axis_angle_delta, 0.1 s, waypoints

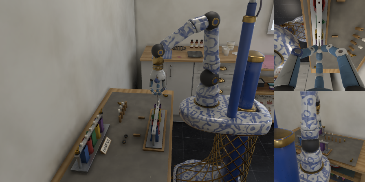R 364 136 1102, 1 0 -100, 87 -50 1, 9, tips 0 -13 146, 12 7 146, -10 6 146. Base. Camera 271 1263 1681, 17 -88 -45, -98 -17 -4

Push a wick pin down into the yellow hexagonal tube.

position: 0.0 0.4 -1.3; rotation: 0.41 0.45 -0.79 0.4; gripper: 0.0; thumb: 0.0 1.2 -0.6; index: -1.5 -0.8 -0.9; middle: 1.5 -1.0 -1.0
base: 0.0 -0.1 0.0
